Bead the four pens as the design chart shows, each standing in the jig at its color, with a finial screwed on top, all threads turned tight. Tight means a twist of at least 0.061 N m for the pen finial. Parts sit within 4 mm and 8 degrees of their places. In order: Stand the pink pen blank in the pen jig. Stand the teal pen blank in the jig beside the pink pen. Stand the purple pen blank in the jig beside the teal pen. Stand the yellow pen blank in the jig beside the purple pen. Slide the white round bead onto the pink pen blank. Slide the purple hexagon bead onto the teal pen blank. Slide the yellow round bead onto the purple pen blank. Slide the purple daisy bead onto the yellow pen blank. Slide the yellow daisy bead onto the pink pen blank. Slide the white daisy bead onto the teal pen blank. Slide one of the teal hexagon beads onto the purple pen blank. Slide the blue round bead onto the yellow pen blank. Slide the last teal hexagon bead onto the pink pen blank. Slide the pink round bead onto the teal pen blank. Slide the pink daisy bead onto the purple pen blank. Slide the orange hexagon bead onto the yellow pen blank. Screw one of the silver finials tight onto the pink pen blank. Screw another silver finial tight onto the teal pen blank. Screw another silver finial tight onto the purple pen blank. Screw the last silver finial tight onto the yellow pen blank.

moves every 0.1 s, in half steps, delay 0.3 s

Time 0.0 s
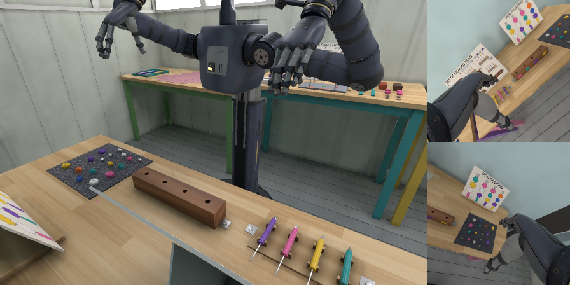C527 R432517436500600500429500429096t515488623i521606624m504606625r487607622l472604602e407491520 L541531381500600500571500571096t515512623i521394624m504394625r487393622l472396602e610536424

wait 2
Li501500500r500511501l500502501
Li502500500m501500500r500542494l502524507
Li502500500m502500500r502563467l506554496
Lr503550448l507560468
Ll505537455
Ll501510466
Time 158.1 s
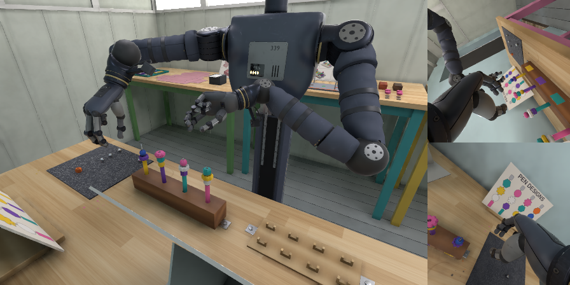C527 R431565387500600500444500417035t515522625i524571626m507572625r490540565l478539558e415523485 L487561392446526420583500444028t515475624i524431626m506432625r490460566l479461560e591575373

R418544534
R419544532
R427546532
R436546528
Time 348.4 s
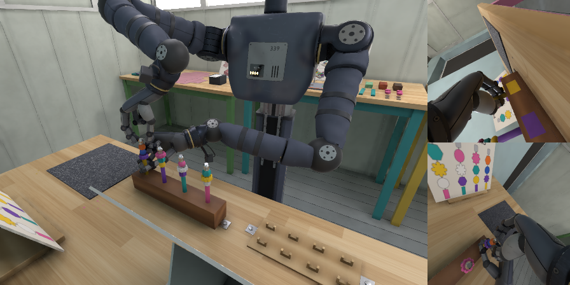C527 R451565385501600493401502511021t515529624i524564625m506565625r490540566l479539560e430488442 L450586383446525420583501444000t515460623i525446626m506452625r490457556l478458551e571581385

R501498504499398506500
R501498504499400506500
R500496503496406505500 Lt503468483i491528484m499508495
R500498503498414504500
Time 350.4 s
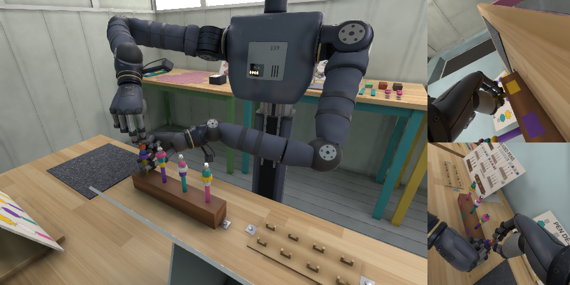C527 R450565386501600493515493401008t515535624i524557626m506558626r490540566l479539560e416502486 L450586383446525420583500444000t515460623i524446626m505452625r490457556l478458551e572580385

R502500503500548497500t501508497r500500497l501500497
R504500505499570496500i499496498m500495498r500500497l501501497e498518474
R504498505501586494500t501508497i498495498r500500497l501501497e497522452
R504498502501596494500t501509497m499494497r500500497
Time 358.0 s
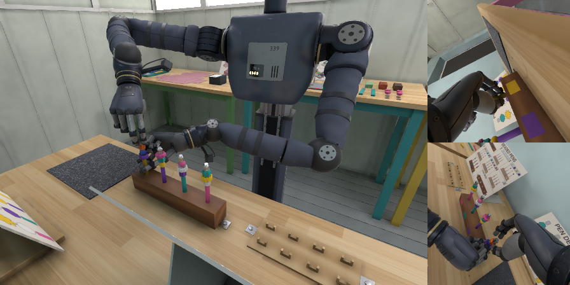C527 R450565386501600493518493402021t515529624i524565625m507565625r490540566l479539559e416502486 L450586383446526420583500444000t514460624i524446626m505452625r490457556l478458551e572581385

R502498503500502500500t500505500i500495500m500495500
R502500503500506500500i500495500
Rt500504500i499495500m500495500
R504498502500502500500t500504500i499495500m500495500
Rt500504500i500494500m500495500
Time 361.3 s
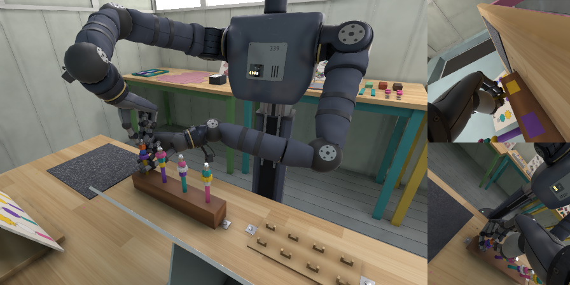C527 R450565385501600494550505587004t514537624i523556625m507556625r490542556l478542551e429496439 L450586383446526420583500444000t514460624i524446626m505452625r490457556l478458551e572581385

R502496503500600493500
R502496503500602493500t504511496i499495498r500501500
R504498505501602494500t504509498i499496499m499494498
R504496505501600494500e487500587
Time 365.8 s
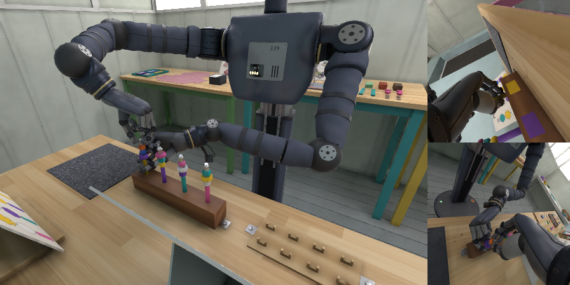C527 R450565385500600494599501511006t515534624i524556625m506554625r490540565l479539559e419505458 L450586383446526420583500444000t514460624i524447626m505452625r490457556l478458551e572581385

R504498505498590494500t507512496l500500498
R504498505498578494500i497493497m500493496r500500497l500500498
R506496505499564496500t505511496m500494497l500500498
R505496504499538498500r500501497l500501498
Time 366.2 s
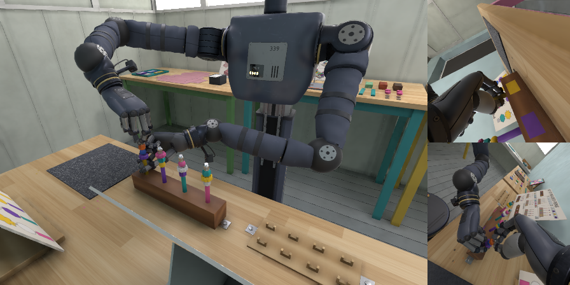C527 R450565385500600495582497442002t511537623i525554625m506554625r490540562l479539555e416503476 L450586383446526420583500444000t514460624i524447626m505452625r490457556l478458551e572581385

R505496504499514498500
hold
Rt507511497r499501499l500501499
Rt507509497i498494498m500494497 Lt502472486i493526486
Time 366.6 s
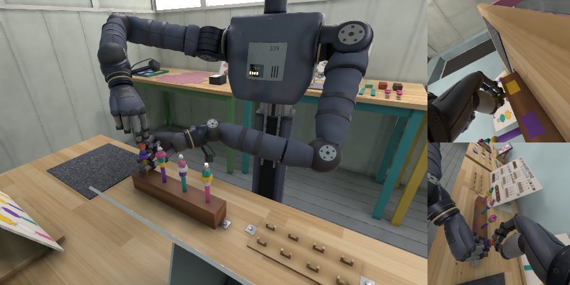C527 R450565385501600494547494412001t510538622i524554625m506554625r490540558l479540553e416500483 L450586383446526420583500444000t514460624i524447626m505452625r490457556l478458551e572581385

Rt507507499i499495499m500495498r500501499l500501499 Lt500488495i497511495m500503498
Rt506506499i499496499m500496498r500501499 L507500512t500501500i500499500m500499500
Rt506505499 L508500511t500502500i500498500m500498500
Rt506504499i498497498m500497498r500501499 Lt500502500i500498500m500497500
Rt506503499r500501500 Lt500503499i500498499m500497499
Ri499497499m500497499 Lt501510500i500490499m500487499r500502503l500502502
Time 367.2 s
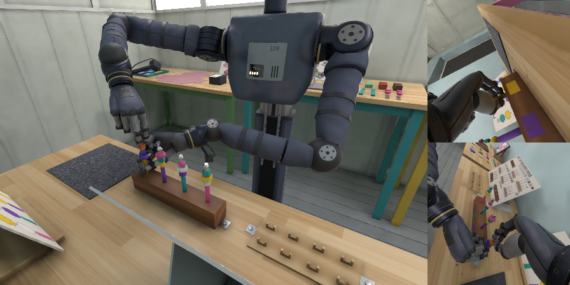C527 R450565385501600494546494411002t510538623i524555625m506555625r490542557l478542551e416500483 L450586383446526420583500444000t514461624i523446626m504452625r490457556l478458551e572581385

Rt504503500r500500501l500500501 L509498516t501515500i500485499m501482499r500501503l501502503
Rt502503500 L516496525t501510501i500489500m502483499r500502506l501502506
R504498502501496502500r500499501l501499501 L529492536t501503500i500497500m502494500r500500504
R504500499501490502500t501503499i499497499 L543486545i500502500m501501500r500500502l500501503e525510507
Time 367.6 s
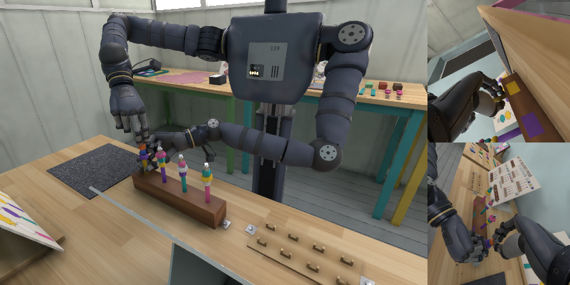C527 R450565385501600494546494411004t512537623i524556625m506556625r490543556l478542551e416500483 L451587384446526420583500444007t514465624i524441626m504445626r490457556l478458551e572581385

R506500498500488500500 L559470536m500503501r500500502l500500502
R506500498500488500500t500503499r500500501l500500501 L570452520l500500502
R505500496501488502500 L575442507r500500502
R502500496501488502500t501502499i499498499 L574438500r500500502
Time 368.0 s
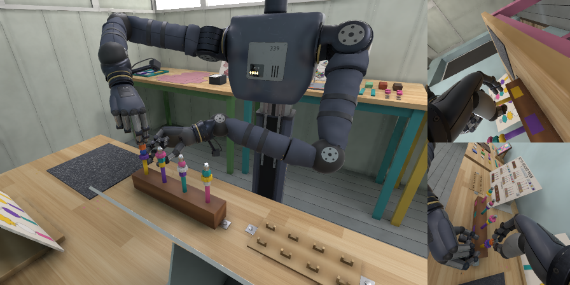C527 R450565385501600494549495413004t513537624i524556626m506556626r490542557l479541552e416500482 L457585392446526420583500444031t515476624i524431625m506430625r490459562l479461557e575583386

R500500497t501501500m500498499r500500501 L569442496500500500500
R500500497500498500500l501499501 L561446495r500501501
R500500500r500500501 L552454496499500498500r500501501
Rr500500501 L542462496
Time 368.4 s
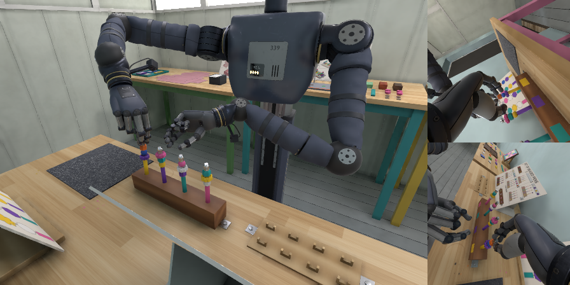C527 R451565384501600495557495418004t512536623i524555626m506555626r490542558l478541553e416501480 L473573395445526420582500443029t515475624i524431625m506431626r490459565l479461559e585582382

L530472497
L519482498
L510490500
L504496499
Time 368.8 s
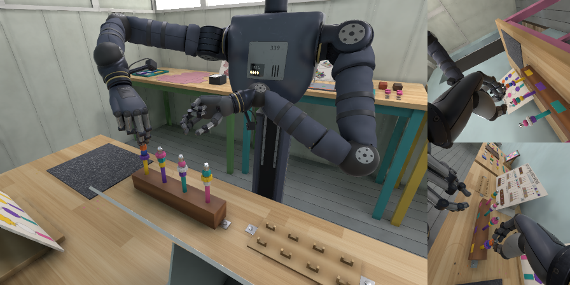C527 R451565384501600495558496418005t512535624i524556625m506555625r490542560l479540554e416501480 L485563394445526421582500443029t515475624i524431625m506431626r490460566l479461559e591579377

hold
hold
hold
hold
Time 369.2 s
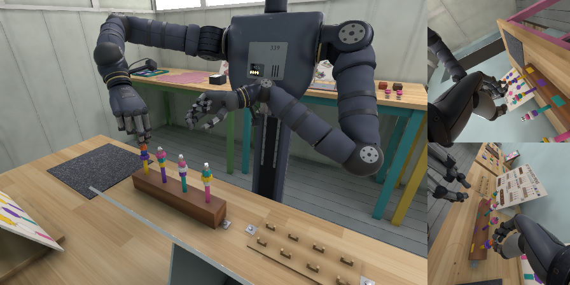C527 R451565384501600495557495418005t512535624i524556625m506555625r490542560l479540554e416501480 L488560394445526420582499443029t515475624i524431625m506431626r490460566l479461559e592579376

R499502498
R498502497
R499502498
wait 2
R499502498
R499502496
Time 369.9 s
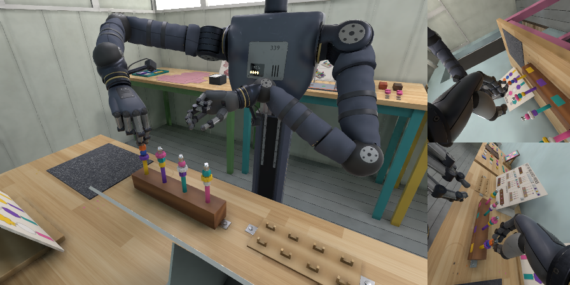C527 R451565384501600495557495418005t512535624i524555625m506555625r490542560l479540554e416501480 L488560394445526420582499443029t515475624i524431625m506431626r490460566l479461559e592579376

R501502494
R499502496t501503499i500499500
Rt501504499
R499502498
Rt500504499i499498499r500500499l500501500
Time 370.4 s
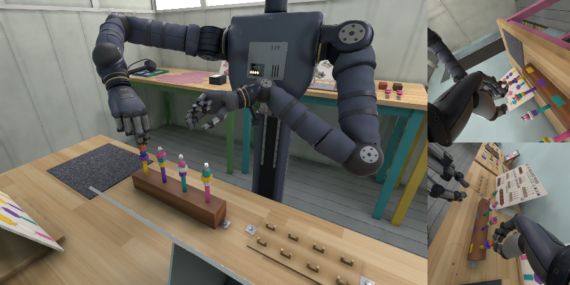C527 R451565383501600495557495418005t512535624i524555625m506555625r490542560l479540554e416501479 L488560394445526420582499443029t515475624i524431625m506431626r490460566l479461559e592579376

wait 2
Rt500503499m500499500
Rt500501500i500499500
Rt500499500i500501500m500501500
R500502500t500498500i500502500m500502500
Rt500497500i500504500m500504500
Rt500496500i500504500m500505500
Rt501488500i500513500m500514500r500499503l500500502
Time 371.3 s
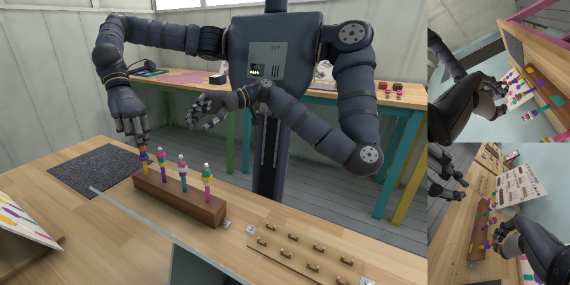C527 R451565383501600495558495418006t512535624i524556626m506555625r490542559l479541554e416501478 L488560394445526420582499443029t515475624i524431625m506431626r490460566l479461559e592579376

Rt502490500r500499505
hold
Rt502498500m500503500r500499503l500500502
Rr500500502
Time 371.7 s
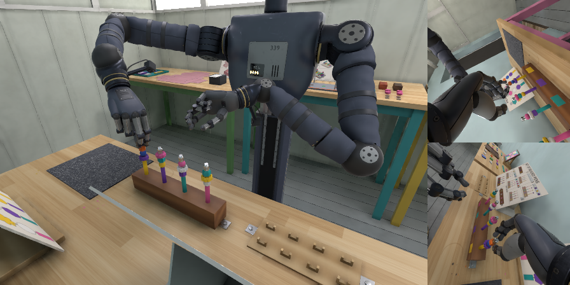C527 R451566383501600495557496418019t512529624i524563626m506562625r490541560l479541554e416501478 L488560394445526420582499443029t515475624i524431625m506431626r490460566l479461559e592579376

Rl500500502
Rr500500501
Rl500499501
R500496500l501498502
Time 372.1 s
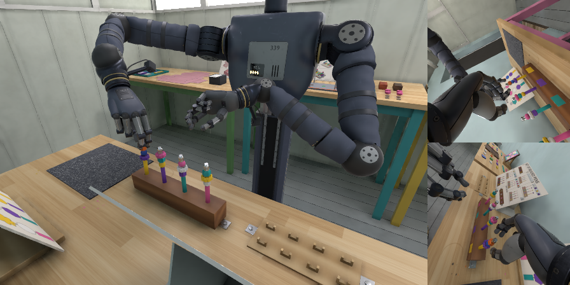C527 R451565383501600495557495418034t515522624i524571626m506571625r490540565l478541558e416501478 L488560394445526420582499443029t515475624i524431625m506431626r490460566l479461559e592579376

R500482500
R497468502502498499500
R478462511503496500500
R456466518504494502500
R439484523506492501500
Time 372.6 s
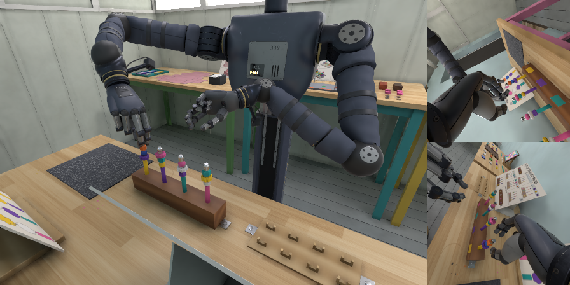C527 R451563383501600495558495418034t515522624i524571626m506571625r491540566l479539560e416500479 L488560394445526420582499443029t515475624i524431625m506431626r490460566l479461559e592579376

R432506523506492501500
R440518517504494502500
R453518510503496500500
R468514507503496500500
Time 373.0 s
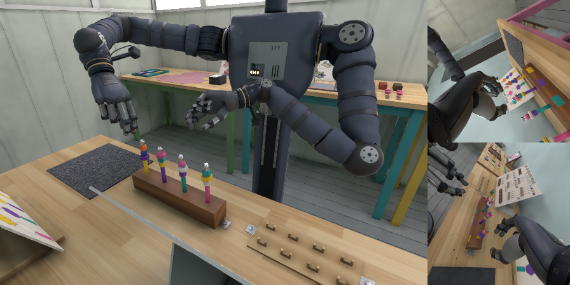C527 R440558387500600498562498421034t515522624i524571626m506571625r491540566l479539560e416501483 L488560394445526420582499443029t515475624i524431625m506431626r490460566l479461559e592579376

R480510503
R490504500
hold
hold
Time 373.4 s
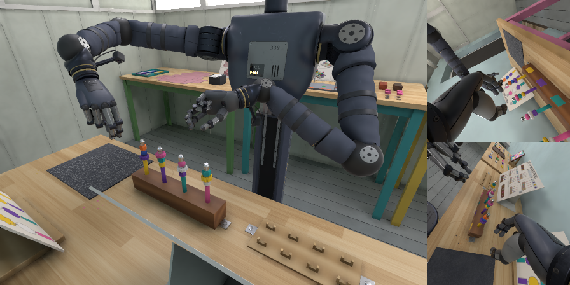C527 R430561389500600500564500423034t515522624i524571626m506571625r491540566l479539560e415504484 L488560394445526420582499443029t515475624i524431625m506431626r490460566l479461559e592579376

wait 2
R513498498500498500500t500504501i500494500m500495500e502488496
R528496494501496502500e502486493
R546494488500496503500t500504500
R561494485498494504500t500504499i499497499m500498499l500500499
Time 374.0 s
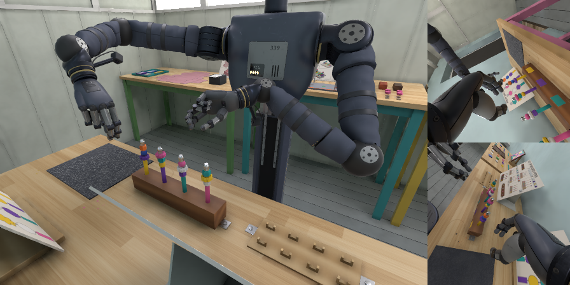C527 R430561389500600500564500423034t515522624i524571626m506571625r491540566l479539560e415504484 L488560394445526420582499443029t515475624i524431625m506431626r490460566l479461559e592579376

R568492482498494504500t500502500i499500500m500499500
R567494483498494501500
R553508488498496501500i500501500
R534524492
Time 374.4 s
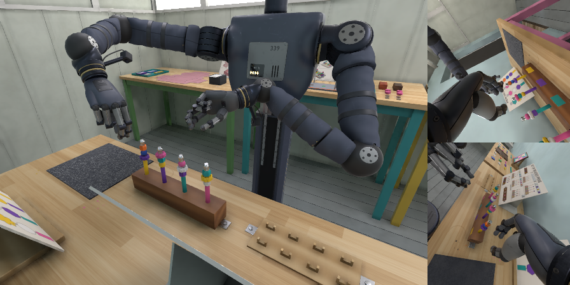C527 R439560387498600500567501426024t515527624i524565625m506566625r491540566l479539560e416501481 L488560394445526420582499443029t515475624i524431625m506431626r490460566l479461559e591579376

R515526496
R504522499
R500512500
hold
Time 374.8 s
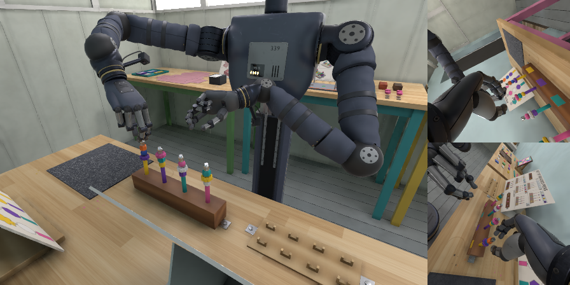C527 R451562384496600499569502428023t515528625i523566625m506566625r491540566l479539559e416500476 L488560394445526420582499443029t515475624i524431625m506431626r490460566l479461559e591579376

hold
Rt500505500i500497500m500496500
Rt500506500i500496500m500495500
Rt500506500m500495500
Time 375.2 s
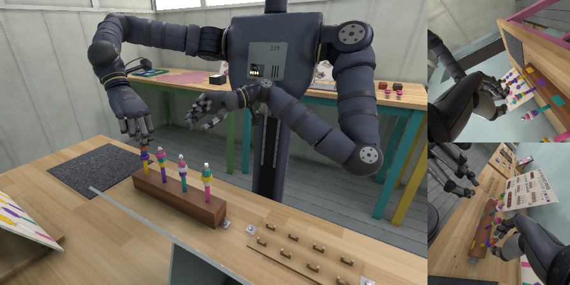C527 R451565384496600499569502428023t515528625i523566625m506566625r491540566l479539559e416500475 L488560394445526420582499443029t515475624i524431625m506431626r490460566l479461559e591579376

Rt500506500i500496500m500495500
Rt500505500i500496500m500495500
Rt500506500i500496500m500495500
Rt500501499i500495500m500495500
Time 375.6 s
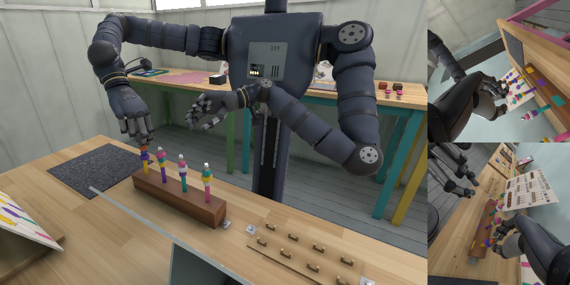C527 R451565384496600499569502428012t515534625i523562625m506560625r491540566l479539559e416500475 L488560394445526420582499443029t515475624i524431625m506431626r490460566l479461559e591579376

Rt500505498i500499500m500499499
Rt500508497i500499499m500498498r499500498l500501498
Rm500499498r500500497l500500497
Ri499497499m500497499r500500497
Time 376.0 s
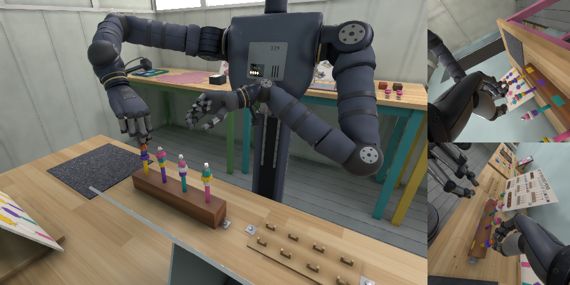C527 R451565384496600499569502428007t515536625i524558626m506556626r491540566l479539559e416500475 L488560394445526420582499443029t515475624i524431625m506431626r490460566l479461559e591579376

Rm500496499r500500497l500500498
hold
Rr500501498l501501498
hold
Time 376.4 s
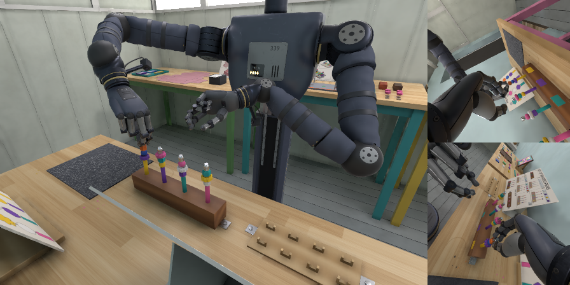C527 R451565384496600499569502428006t515538624i524559625m506557625r490540563l479539556e416501475 L488560394445526420582499443029t515475624i524431625m506431626r490460566l479461559e591579376

R502500499501500502500
R503500498r499501498l500501499
R502500499
R497500500
R494500499
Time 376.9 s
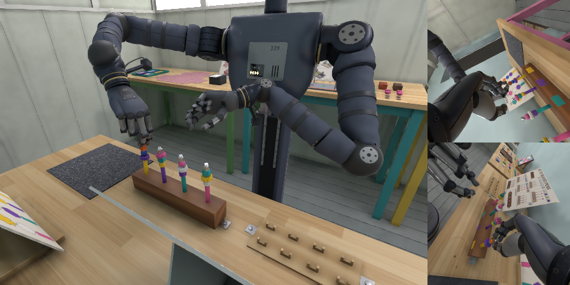C527 R451565384496600499569502428005t515538624i524559625m506557626r490541560l479540554e416500475 L488560394445526420582499443029t515475624i524431625m506431626r490460566l479461559e591579376

hold
R497500500
hold
hold
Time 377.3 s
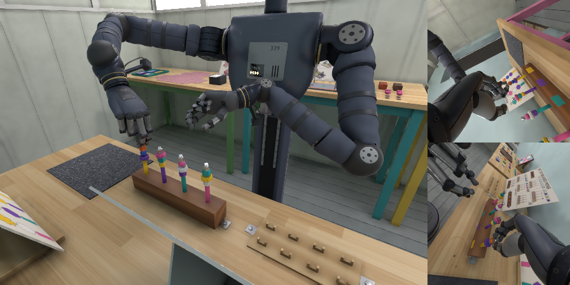C527 R451565383496600499569502428005t515538624i524559625m506557626r490541559l479541553e416500475 L488560394445526420582499443029t515475624i524431625m506431626r490460566l479461559e591579376

hold
hold
R497500500
R494500499
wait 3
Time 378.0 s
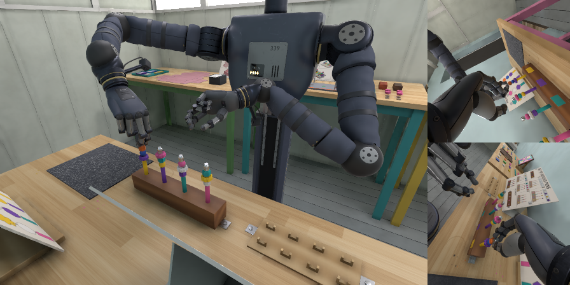C527 R450565383496600499569502428005t515538624i524559625m506557626r490541559l479541553e416500475 L488560394445526420582499443029t515475624i524431625m506431626r490460566l479461559e591579376

Rt501506499i499496499
R500502500t501503499i500498499m500498499
Rt500501500i500501500m500501500
Rt500499499i500502500m500502500
Rt500498500i500503500m500503500
Rt500496500i500504500m500504500
Rt500492500i500508500m500508500r500500502l500499501
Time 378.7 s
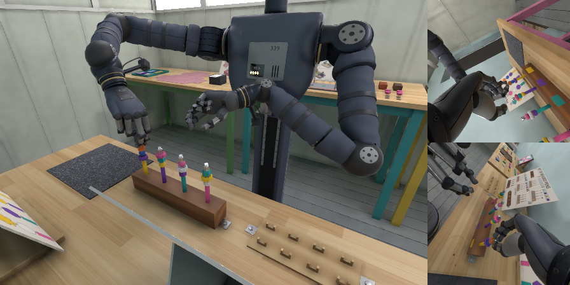C527 R450565383496600499569502428007t515537625i524560625m506557626r490541559l479541553e416501475 L488560394445526420582499443029t515475624i524431625m506431626r490460566l479461559e591579376

Rt500487500i500511500m500512500r500498503l500498503
Ri500507500r500498503
Rm500505500r500499503l501499503
hold
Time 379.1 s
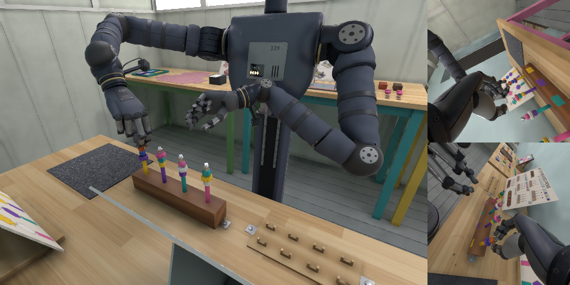C527 R449566383496600499569502428020t515531625i524567625m506564625r490541560l478540554e416501475 L488560394445526420582499443029t515475624i524431625m506431626r490460566l479461559e591579376

Rr500500502l501500502
Rr500500502l500500502
R500500500
Rr500501501
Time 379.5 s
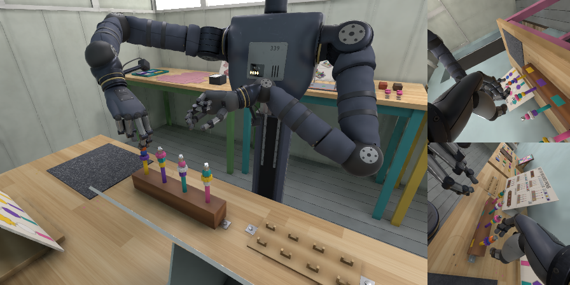C527 R450566383496600499569502428035t515522625i524572625m506571626r490540564l479539558e416501475 L488560394445526420582499443029t515475624i524431625m506431626r490460566l479461559e591579376

R500490500r500501501
R500474500
R489464506502498499500
R469462515500494497500
R449474523500492497500
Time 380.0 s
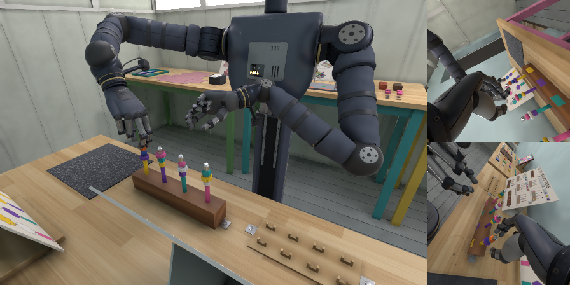C527 R449565383496600499569502428035t515522625i524572625m506571626r490540566l478539559e416500475 L488560394445526420582499443029t515475624i524431625m506431626r490460566l479461559e591579376

R435496523502492496500e498506521
R437512519502494496500e498510514
R448518511500494497500
R460516507
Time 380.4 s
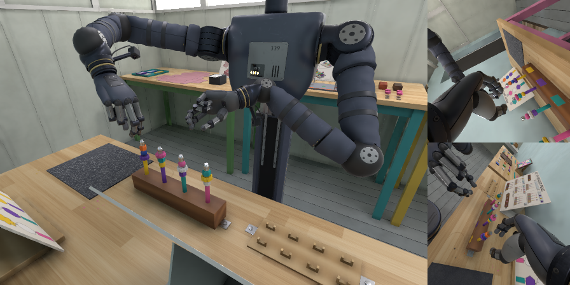C527 R443558386497600499572502430035t515522625i524572625m506571626r490540566l478539559e416501479 L488560394445526420582500443029t515475624i524431625m506431626r490460566l479461559e591579376

R472512506502498499500
R485506504
R496502501500498500500
R500500500
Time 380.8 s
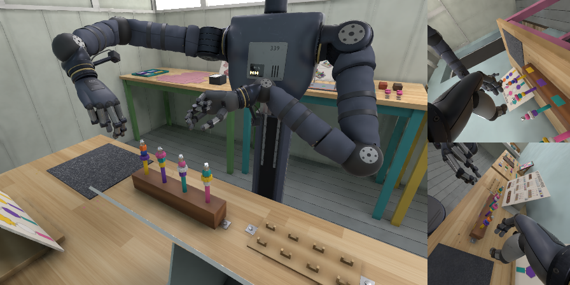C527 R432560389500600500575500433035t515522625i524572625m506571626r490540566l478539559e415503481 L488560394445526420582499443029t515475624i524431625m506431626r490460566l479461559e591579376

hold
hold
hold
hold
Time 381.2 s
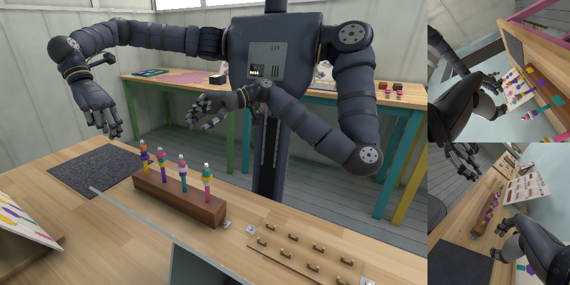C527 R429562390500600500576500434035t515522625i524572625m506571626r490540566l478539559e415504480 L488560394445526420582499443029t515475624i524431625m506431626r490460566l479461559e591579376

hold
hold
hold
hold
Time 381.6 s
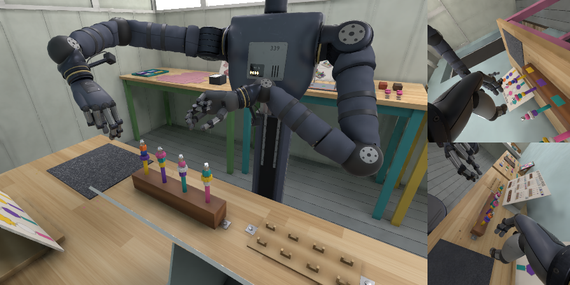C527 R429562390500600500576500434035t515522625i524572625m506571626r490540566l478539559e415504481 L488560394445526420582499443029t515475624i524431625m506431626r490460566l479461559e591579376

hold
hold
hold
hold
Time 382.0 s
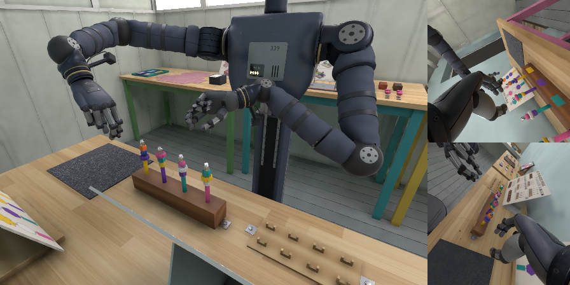C527 R429562390500600500575500434035t515522625i524572625m506571626r490540566l478539559e415504481 L488560394445526420582499443029t515475624i524431625m506431626r490460566l479461559e591579376

done
